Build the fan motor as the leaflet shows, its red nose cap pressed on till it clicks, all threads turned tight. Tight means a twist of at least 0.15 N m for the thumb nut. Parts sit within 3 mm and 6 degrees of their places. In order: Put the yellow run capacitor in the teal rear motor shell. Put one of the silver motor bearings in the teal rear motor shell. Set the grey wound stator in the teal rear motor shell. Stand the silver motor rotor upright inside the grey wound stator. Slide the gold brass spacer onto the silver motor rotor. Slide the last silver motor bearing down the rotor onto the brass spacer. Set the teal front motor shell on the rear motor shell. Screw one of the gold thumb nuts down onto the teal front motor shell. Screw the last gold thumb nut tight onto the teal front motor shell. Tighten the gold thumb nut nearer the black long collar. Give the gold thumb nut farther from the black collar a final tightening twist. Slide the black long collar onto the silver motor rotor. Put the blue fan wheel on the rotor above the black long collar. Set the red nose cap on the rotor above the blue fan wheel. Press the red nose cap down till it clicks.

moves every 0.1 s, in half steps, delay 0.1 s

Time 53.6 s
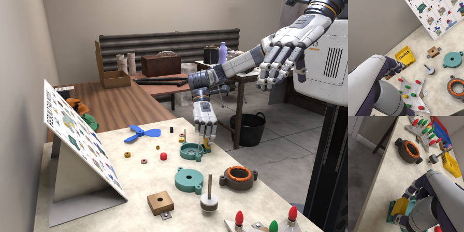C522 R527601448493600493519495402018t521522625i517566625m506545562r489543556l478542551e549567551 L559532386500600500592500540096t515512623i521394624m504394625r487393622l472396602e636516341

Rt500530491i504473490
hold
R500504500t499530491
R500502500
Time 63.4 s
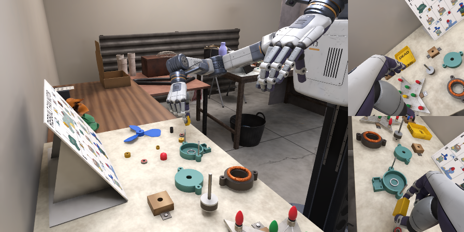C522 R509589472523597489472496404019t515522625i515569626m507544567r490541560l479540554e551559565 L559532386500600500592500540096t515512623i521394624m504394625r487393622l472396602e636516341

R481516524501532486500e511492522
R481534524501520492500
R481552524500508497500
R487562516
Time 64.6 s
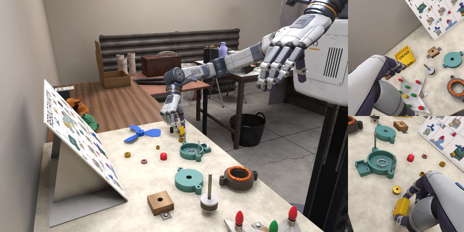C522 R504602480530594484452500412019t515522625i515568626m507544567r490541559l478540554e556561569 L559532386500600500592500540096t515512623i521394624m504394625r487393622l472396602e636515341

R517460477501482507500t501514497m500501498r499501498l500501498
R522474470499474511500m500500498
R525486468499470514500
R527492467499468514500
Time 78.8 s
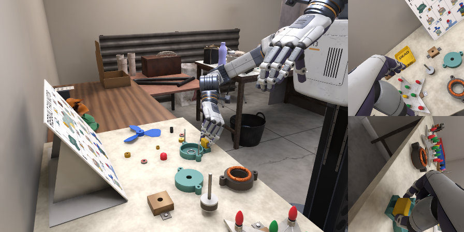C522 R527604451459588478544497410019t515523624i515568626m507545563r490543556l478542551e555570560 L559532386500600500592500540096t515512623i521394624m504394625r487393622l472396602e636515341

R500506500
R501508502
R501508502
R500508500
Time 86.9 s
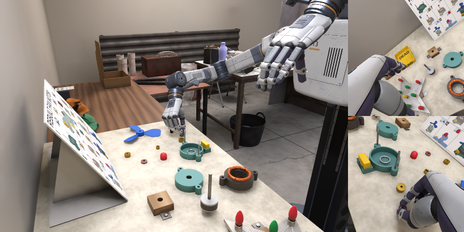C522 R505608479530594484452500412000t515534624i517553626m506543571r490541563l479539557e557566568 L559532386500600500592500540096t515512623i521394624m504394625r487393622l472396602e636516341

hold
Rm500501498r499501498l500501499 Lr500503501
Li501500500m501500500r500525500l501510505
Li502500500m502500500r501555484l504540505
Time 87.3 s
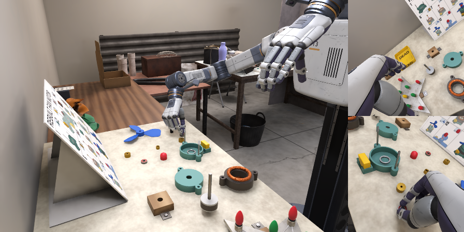C522 R505608479530594484452500412000t515534624i517553626m506544567r490541560l479540555e557566568 L559532386500600500592500540096t515512623i521394624m504394625r488396622l472396602e636516341

Li502500500r502558458l507562483
Lr502536447l506550456
Ll503522457
Ll500501475
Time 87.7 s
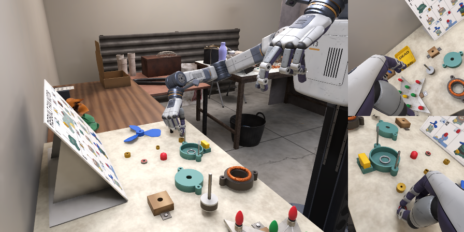C522 R505608479530594484452500412000t515534624i517553626m506544567r490541559l478540554e557566568 L559532386500600500592500540096t515512623i523394624m506394625r490460574l479462575e636516341

Lr500500496l500500494
R500498500 Lt500495501i500508501m500505500l500500496
R500476500
R500448497t500505499i500495499l500501499 Lt500495501i501507500m500505500
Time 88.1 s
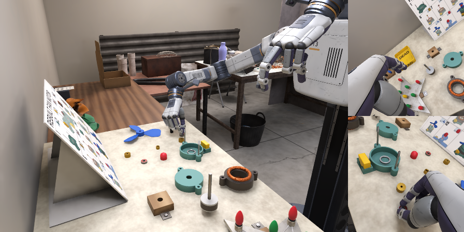C522 R505607479530594484452500412000t515535624i517552625m506544567r490541559l478540554e557566568 L559532386500600500592500540096t515509624i523400625m506397625r490460566l478461561e636516341

R501422489i500497499 Lt500494500i501505500m500505500
R505412475t500503499m500500501r500500501l501500500 Lt500494500i500505500m500505500
R510422447498504501500l501499501 Lt500495500i500506500m500505500
R516446420498510501500t500506499i500498499 Lt500494500i500506500m500505500
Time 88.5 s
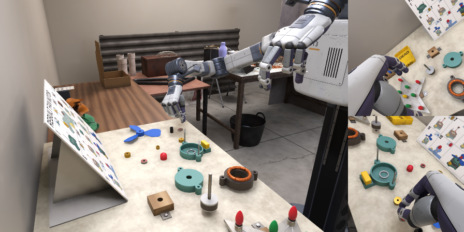C522 R506591476529594484451500413000t515536624i517548624m506544567r490541560l478541554e555561567 L559531386500600500592500540082t515502624i524407625m506403625r490460566l478461559e636515341

R520472406497512500500 Lt500494500i500506500m500505500
R517490425 Lt500494500i500506500m501505500
R507498462500504500500t501508499i501498500 Lt500494500i500506500m501505500
Rt501508498i501497499 Lt500495500i500505500m500505500
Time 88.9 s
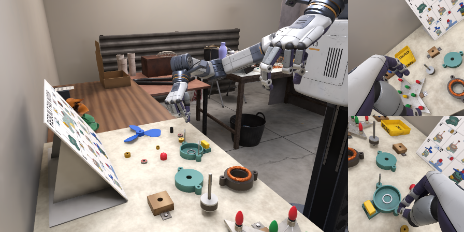C522 R509585459528594481446499416000t515537624i517548624m506544568r490541560l479540555e549562558 L559532386500600500592500540068t515495624i524415625m506409625r490460566l478461559e636515341

R500500503t501507498i501497499 Lt500495500i500505500m500505500
Ri500496499 Lt500495500i500505500m500505500
Rt500505499 Lt500495500i500505500m500505500
Lt500496500i500505500m500505500
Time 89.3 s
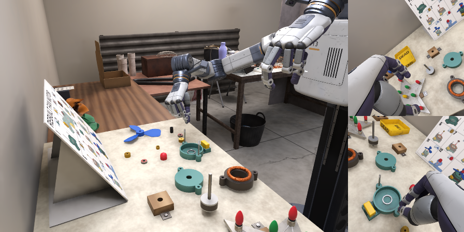C522 R509585459528594481445499416000t515539624i517550625m506544568r490541560l479540555e549562557 L559531386500600500592500540055t515489624i524422625m506416625r490460566l478461559e636515341

Rt500505499 Lt500496500i500505500m500505500
Rt500503499i500498500m500499501r500500501l500500501 Lt500496500i500505500m500505500
R500500500i500499500m500499502r500500502l500500502 Lt500496500i500505500m500505500
Rt501505498i501497499 Lt500496500i500505500m500505500
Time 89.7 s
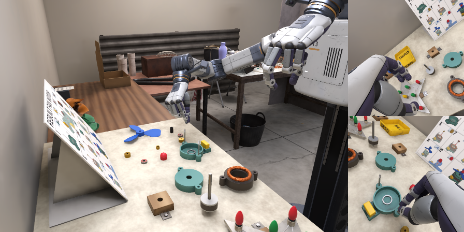C522 R509585459528594481445499416000t514539625i517551625m506544568r490541561l478540555e549562557 L559532386500600500592500540044t515484624i524428625m506422625r490460566l478461559e636515341

Rr500500501l501500500 Lt500496500i500505500m500505500
Rm500500499r500500499 Lt500496500i500505500m500505500
Lt500496500i500505500m500505500
Rl500500499 Lt500496500i500505500m500505500
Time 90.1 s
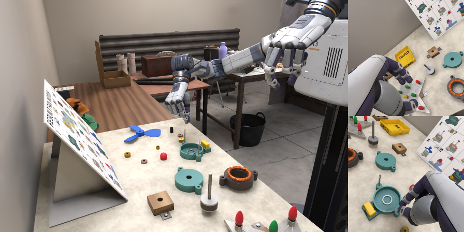C522 R509585459528594481445499416000t515540624i517551626m506543569r490541562l479540556e549562557 L559532386500600500592500540033t515479624i524434625m506428625r490460566l478461559e636516341

Lt500496500i500505500m500505500
Rt500503499 Lt500496500i500505500m500505500
Lt500496500i500505500m500505500
Lt500495500i500504500m500505500
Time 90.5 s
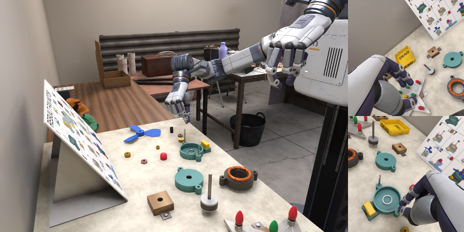C522 R509585459528594481445499416000t515540624i517551626m506543568r490541561l478540555e549562557 L559532386500600500592500540022t515474624i524441625m506435625r490460566l478461559e636516341

Lt500495500m500505500
Lt500495500m500505500
Lt499495500m500505500
Lt499495500
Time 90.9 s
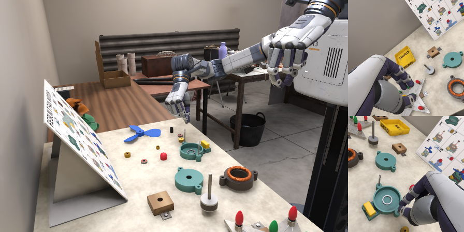C522 R509585459528594481445499416000t514540624i517551626m506543568r490541561l478540555e549562557 L559532386500600500592500540011t516469624i524444625m506441625r490460566l478461559e636516341

Lt500495500
R498498504i500497499 Lt501492498i499504499m500504498r500500499
R494490518500504500500t501499499i500502500m500500502r500500501l501500501 Lt500498499i500501499m500501499r501500500
R489494536500510500500t500494500i499508501m500500504r500500502l501499503 Lt500500501i500499500m500499500
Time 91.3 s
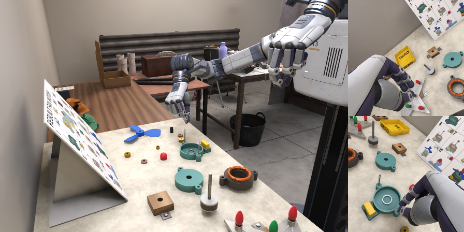C522 R509585459528594481445499417000t514539624i517551626m506543568r490541561l478540555e549562557 L559532386500600500592500540001t515461624i523446625m506445624r490460566l478461559e636516341

R483522557502514499500t500492500i498511500m500500505l501498503 Lt499502501m500498501
R478552572502518499500r500500502
R474566578500520500500r500500502l500500502 Lr499500500
R478568569500518500500m500500501r500500502
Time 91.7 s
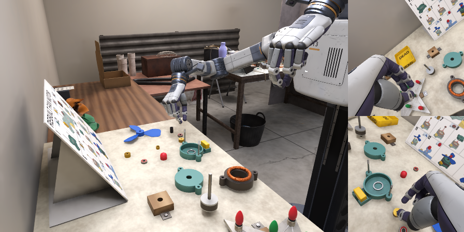C522 R505591472526594478436500423005t514532624i516561625m506543574r490541564l479538558e554562566 L559532386500600500592500540004t515463624i524444625m506444625r491460566l478461559e636516341

R487564546r500500502
R493552519500504500500
R498530504r500499501
hold
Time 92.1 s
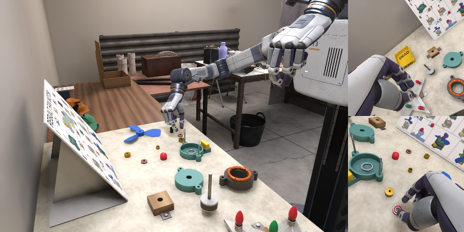C522 R502604480525594476431500428006t515531624i515562626m506543575r490541566l479539559e560564572 L559532386500600500592500540004t515463624i524444625m506444625r490460566l478461559e636516341

Rt500501501
hold
R500500500
R503504497
R505508496
R506510495
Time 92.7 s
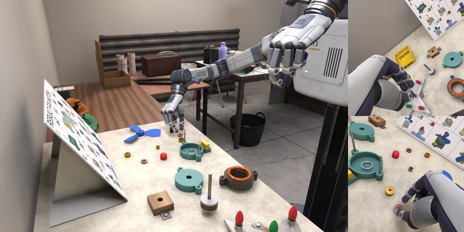C522 R503604480524594476431500428005t515532625i515562626m506543575r490540566l479539559e560564572 L559532386500600500592500540004t515463624i524444625m506444625r490460566l478461559e636516341

R505510496
R503510497
R502510499
R500508500
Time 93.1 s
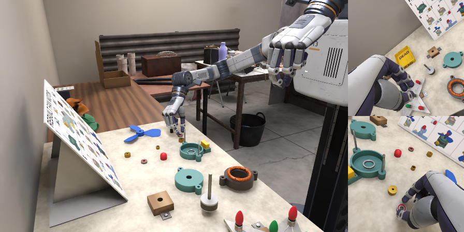C522 R504606479524594476431500428005t515532625i515562626m506543575r490540566l479539559e560565572 L559532386500600500592500540004t515463624i524444625m506444625r490460566l478461559e636515341

R500508500
R500508500
hold
R500500500
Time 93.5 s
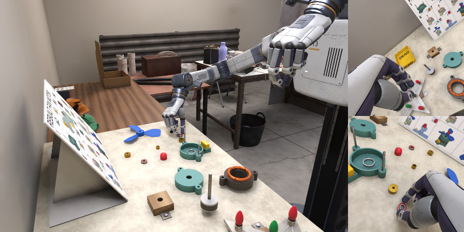C522 R503608479524594476431500428005t515532625i515562626m506543575r490540566l479539559e561566572 L559532386500600500592500540004t515463624i524444625m506444625r490460566l478461559e636515341

hold
hold
Rt500500499
Ri500499500
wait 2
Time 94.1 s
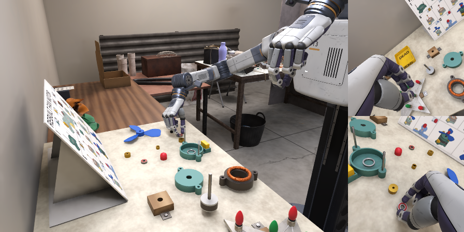C522 R504608479524594476431500428006t515532624i515562626m506543575r490540566l479539559e561566572 L559532386500600500592500540004t515463624i524444625m506444625r490460566l478461559e636516341

Rt500503500
hold
Rt500499500i500498499
Rt500501499i501494498m500500498r500501498l500501499
Rt500502499i500495499m500500497r500500497l500500498
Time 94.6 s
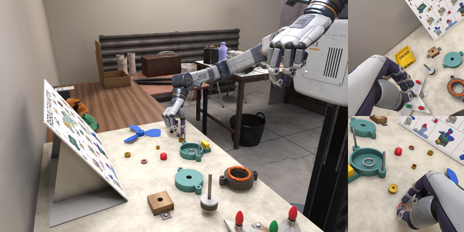C522 R504608479524594476431500428004t515532624i516561625m506543574r490540566l479539559e561566572 L559532386500600500592500540004t515463624i524444625m506444625r490460566l478461559e636515341

Ri500497500m500500497r500500497l501500497
Rm500500497r500500497l501500497
Rm500500497
Rt500502500i500499499r500501498l500501499
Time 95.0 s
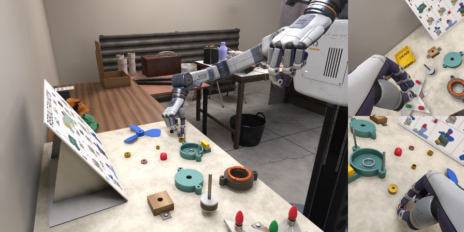C522 R503608479524594476431500428000t515535623i516556625m506544570r490540562l479539556e561566572 L559532386500600500592500540004t515463624i524444625m506444625r490460566l478461559e636515341

Ri500498499m500500498l500501499
Rt500502500
Ri500498500m500500498r500501499
Rr500501498l500500499
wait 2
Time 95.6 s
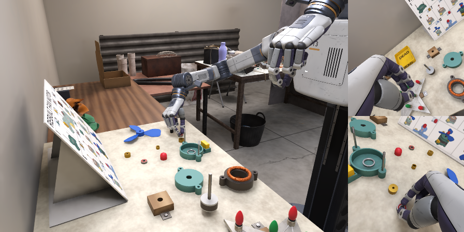C522 R503608479524594476431500428000t515536623i516556625m506544567r490542559l479540554e561566572 L559532386500600500592500540004t515463624i524444625m506444625r490460566l478461559e636516341

R500500500
R500496500
R500492500
R500486500t500501500i500499500
R500470500r500500501
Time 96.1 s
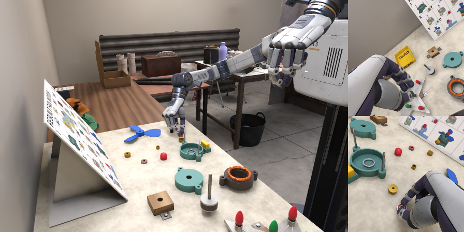C522 R504607479524594476431500428000t515536624i516556625m506544567r490542559l479540554e560565572 L559532386500600500592500540004t515463624i524444625m506444625r490460566l478461559e636516341

R500448497m500500501l500500501
R502424490
R506414476
R512426450500494500500
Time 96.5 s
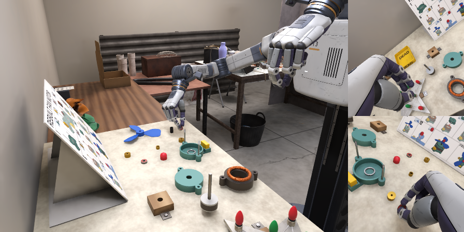C522 R504596479524594476431500428000t515536624i516556625m506544568r490542560l478540555e559562572 L559532386500600500592500540004t515463624i524444625m506444625r490460566l478461559e636515341

R518446423500490500500
R523472407500488500500
R524494403500488500500
R526516404498488501500
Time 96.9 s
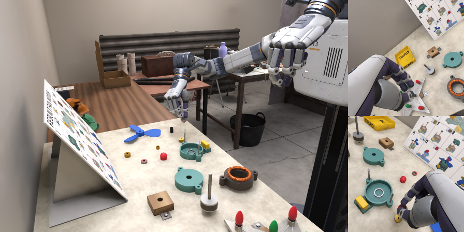C522 R507585464525594478435500424000t515536624i516556625m506544568r490542560l478540555e551562562 L559532386500600500592500540004t515463624i524444625m506444625r490460566l478461559e636515341

R523534414498490501500
R516556436497494500500
R510570462
R505570485500500500500
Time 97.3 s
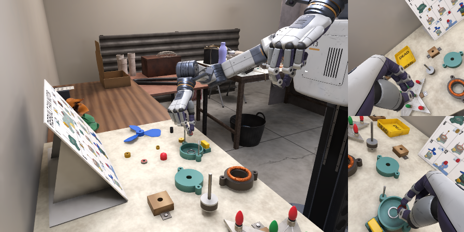C522 R512591446527594479441499420000t515536624i516556625m506544568r490542560l478540555e548568548 L559532386500600500592500540004t515463624i524444625m506444625r490460566l478461559e636515341

R503560495
R500534500
R500512500
hold
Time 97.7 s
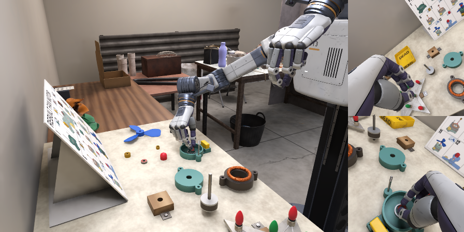C522 R513604444527594479441499419000t515536624i516556625m506544568r490542560l478540555e551572546 L559532386500600500592500540004t515463624i524444625m506444625r490460566l478461559e636515341

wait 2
R502498499
R503496495
R505496493
R508498493
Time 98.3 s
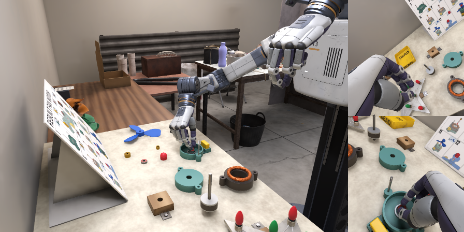C522 R513603444527594479441499420000t515536624i516556625m506544568r490542560l478540555e551572546 L559532386500600500592500540004t515463624i524444625m506444625r490460566l478461559e636516341

R506502495
R503504497
R498504501
R497504503
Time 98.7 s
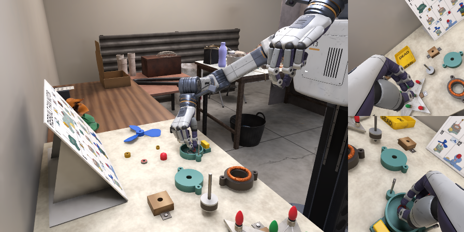C522 R514603443527594479441499420000t515536624i516556625m506544568r490542560l478540555e551573546 L559532386500600500592500540004t515463624i524444625m506444625r490460566l478461559e636516341

R495504504
R495504504
R497504503
R497504503
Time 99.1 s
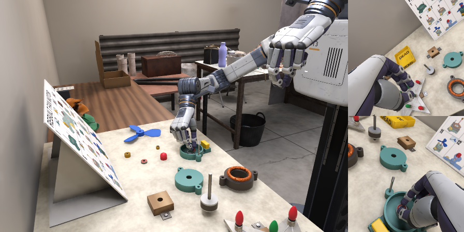C522 R513604443527594479441499419000t515536624i516556625m506544568r490542560l478540555e551573546 L559532386500600500592500540004t515463624i524444625m506444625r490460566l478461559e636516341

R498504501t500502499i500498499
Rt499502501i500498501m500500506r500498506l501499505
hold
Rt500502501i500497501
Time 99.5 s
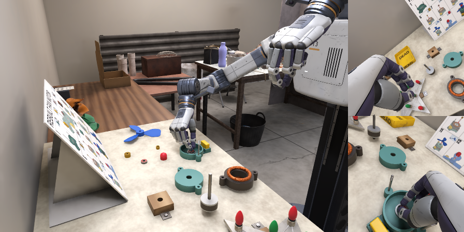C522 R513605444527594479441499420000t515538623i516554625m506543569r490541562l479540556e551573546 L559532386500600500592500540004t515463624i524444625m506444625r490460566l478461559e636516341

Rt500505500l500500501
R500492500t500495500i499506500m500500501 L497498503
R501468504i499508500 L490490513500504500500
R499444514501502502500 L478494527500508500500
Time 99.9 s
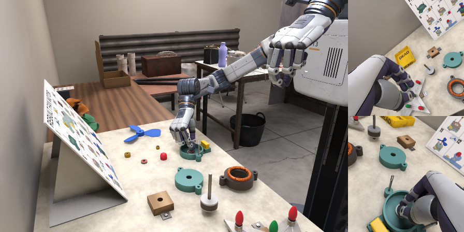C522 R513603444527594479441499419000t515537625i516553626m506544574r490540566l479539560e551572546 L558531386500600500592500540004t515463624i524444625m506444625r490460566l478461559e635515342

R499424533505504506500 L465522546500512500500
R499416554509506511500 L455552558500514500500
R499422572512508514500 L450566564500516500500
R499434585516510515500i500501500 L450568564500516500500
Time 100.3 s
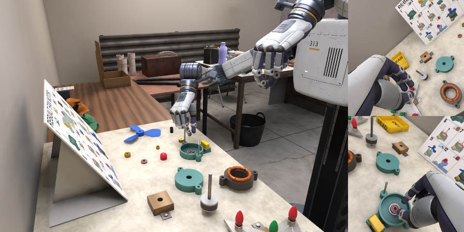C522 R513589450522596482438499421003t515534625i516559626m506544575r490540566l479539560e549567551 L552536395500600500595500533004t515463624i524444625m506444625r490460566l478461559e628517345

R499440591517512517500 L450568564500516500500
R500440592516512515500 L450566564500516503500e451526529
R500442589516510515500 L450566564500518503500e454528529
R500452582515510514500 L451564563500516500500e454530532
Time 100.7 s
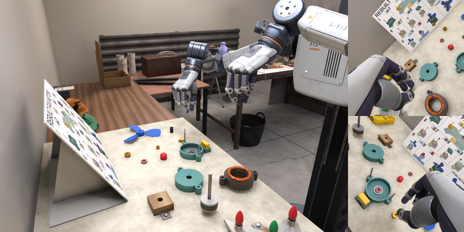C522 R512576470509599491432500427003t515533625i516560626m506544575r490540566l479539560e551557565 L541550409500600500598500521004t515463624i524444625m506444625r490460566l478461559e616523351

R500484564512508511500 L451566563500516500500e453532538
R500508543508504506500 L449566563501516502500e453534543
L449566563501516502500e457534542
R500506503501500502500 L451568563500518500500e457536548
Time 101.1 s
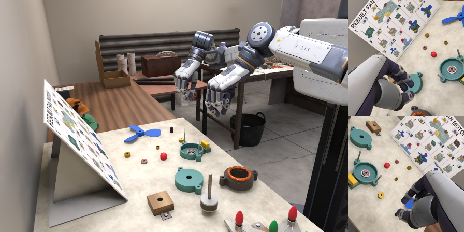C522 R512571484500600499428500431003t515533625i516560626m506544575r490540566l479539560e555550575 L530564422500600500600500509004t515463624i524444625m506444625r490460566l478461559e606530359

L450568562500518500500e460532548
L449564563500516503500
L451568563500516503500
L458570555501514502500
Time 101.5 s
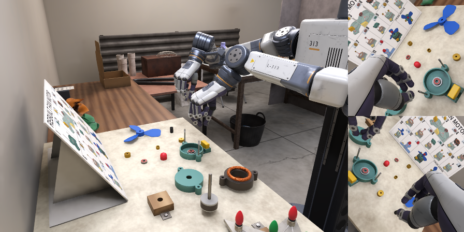C522 R512572484500600500428500431003t515533625i516560626m506544575r490540566l479539560e555551575 L520578436500600500600500496004t515463624i524444625m506444625r490460566l478461559e597536370

L473578533500508500500
L488580513
L497572503501502502500
L500554500e505524503
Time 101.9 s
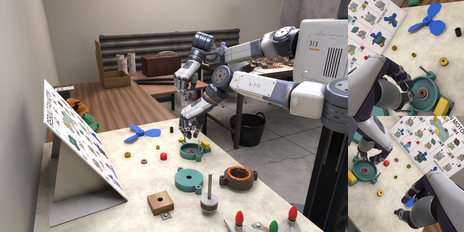C522 R512572484500600500428500431003t515533625i516560626m506544575r490540566l479539560e555551575 L513595444501600499599499489004t515463624i524444625m506444625r490460566l478461559e593545378

L500528500
hold
hold
hold
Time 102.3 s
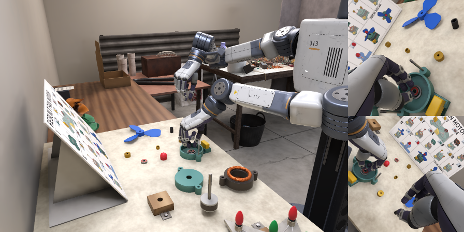C522 R512572484500600500428500431003t515533625i516560626m506544575r490540566l479539560e555551575 L513602444500600500599500489004t515463624i524444625m506444625r490460566l478461559e594548379

hold
L499516498
L499530498
L500538500
L498536501
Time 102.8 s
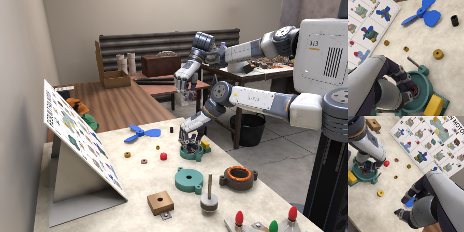C522 R512572484500600500428500431003t515533625i516560626m506544575r490540566l479539560e555551575 L513605444500600500599500489004t515463624i524444625m506444625r490460566l478461559e594550379

L503542500
L503554500
L504556499t501499501i501497502m500498502
L506556498t502495499i501498501m500499501
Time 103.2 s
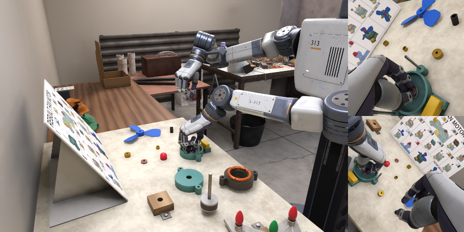C522 R513571484499600500428499431003t515533625i516560626m506544575r490540566l479539560e555551575 L512606444497600501599503489002t514463624i523447624m506446624r490460566l478461559e594552380

Lt503488496i500501500m500503499r500500498l501499498
Lt503485494i500503499m500504498r500500497
R492504499 Lt503488496i500501500m500502499l501499497
Rt500499500i500502500 Lr500500497
